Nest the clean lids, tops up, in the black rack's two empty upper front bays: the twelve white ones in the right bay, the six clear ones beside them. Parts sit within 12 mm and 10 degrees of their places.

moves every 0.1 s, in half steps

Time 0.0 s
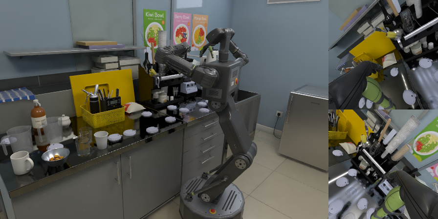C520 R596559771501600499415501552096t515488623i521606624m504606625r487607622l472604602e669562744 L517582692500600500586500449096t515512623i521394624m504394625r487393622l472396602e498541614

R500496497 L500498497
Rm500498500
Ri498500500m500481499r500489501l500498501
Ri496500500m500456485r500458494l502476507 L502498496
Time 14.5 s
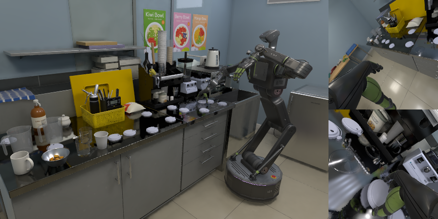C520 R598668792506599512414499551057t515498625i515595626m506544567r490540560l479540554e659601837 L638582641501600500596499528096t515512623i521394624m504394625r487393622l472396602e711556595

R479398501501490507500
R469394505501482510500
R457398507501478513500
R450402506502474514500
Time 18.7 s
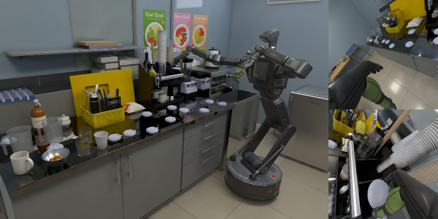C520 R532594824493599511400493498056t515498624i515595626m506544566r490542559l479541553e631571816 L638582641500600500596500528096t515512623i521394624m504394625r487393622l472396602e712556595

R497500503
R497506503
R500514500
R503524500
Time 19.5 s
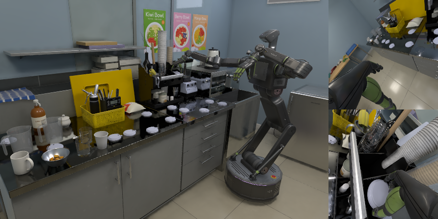C520 R531607825494599511400494498056t515498624i515595626m506544566r490542559l479541553e632576816 L638582641500600500596499528096t515512623i521394624m504394625r487393622l472396602e712556595

R503566500502500496500
R503568500502500496500
R501568499502500496500
R501562499502500496500
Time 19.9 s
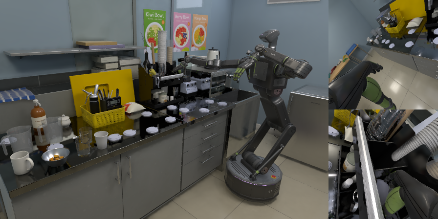C520 R531623825497599512400497498056t515498624i515595626m506544566r490542559l479541553e632582815 L638582641501600500596499528096t515512623i521394624m504394625r487393622l472396602e712556595

R503546500502500496500
R503528500
R504510499
hold
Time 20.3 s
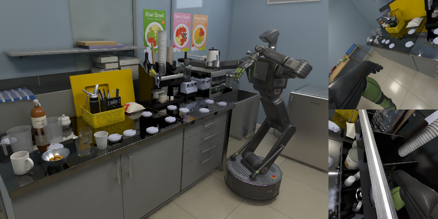C520 R531628825499599513400499498056t515498624i515595626m506544566r490542559l479541553e631584812 L638582641501600500596499528096t515512623i521394624m504394625r487393622l472396602e712556595

hold
Rt499506501
hold
hold
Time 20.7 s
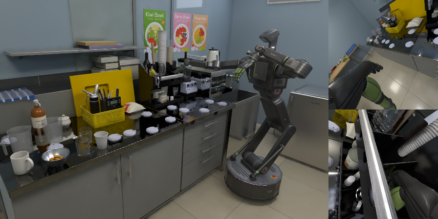C520 R531628825499599513400499498056t514498624i515595626m506544566r490542559l479541553e631584813 L638582641500600500596499528096t515512623i521394624m504394625r487393622l472396602e712556595

R504494499
hold
hold
hold
Rt500504500i500497500
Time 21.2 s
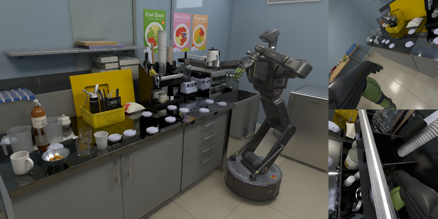C520 R531628825499599513400499498056t514498624i515595626m506544566r490542559l479541553e631584813 L638582641500600500596499528096t515512623i521394624m504394625r487393622l472396602e712556595

Rt500501500i500499500
Rt500498500i500502500
R504494499t500496500i500504500
Rt500496500
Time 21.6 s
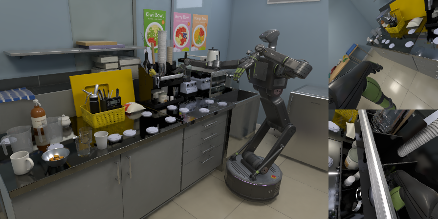C520 R531628825499599513400499498060t514496624i515598626m506544566r490542559l479541553e631584813 L638582641501600500596499528096t515512623i521394624m504394625r487393622l472396602e712556595

Rt500496500i500502500m500500502r500500502l500500502
Rt500497500i500501500m500500504r500499503l500499502
Rr500500502l500499502
Rt500497499r500500501
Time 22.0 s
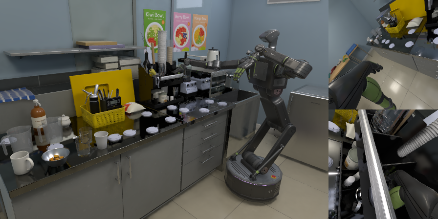C520 R531628825498599513400499498064t515494625i515601625m506544570r490541561l478540556e631584813 L638582641501600500596499528096t515512623i521394624m504394625r487393622l472396602e712556595

Rr500500501
R504496499
R504494499t499497499
R504486499
R504466499
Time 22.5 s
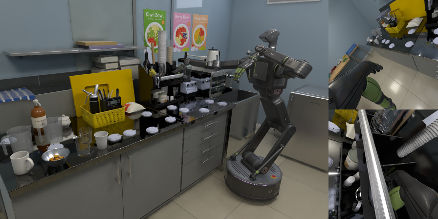C520 R531627825498599513400499498065t515492624i515601625m506544570r490541562l478540556e631584813 L638582641501600500596499528096t515512623i521394624m504394625r487393622l472396602e712556595

R504440499e494468500
R504412499t498498499e494452497
R507394499
R509386497
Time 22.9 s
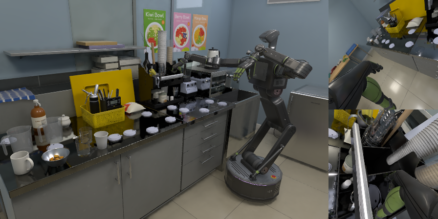C520 R531610825498599513400498498065t515493624i515601625m506544570r490541562l478540556e630575813 L638582641501600500596499528096t515512623i521394624m504394625r487393622l472396602e712557595

R513402490500500500500
R523440478500500506500
R531474471498498510500t500500501m500500502r500500502l501500502
R535488470498498510500t501501501i500501500m500500503l501499502
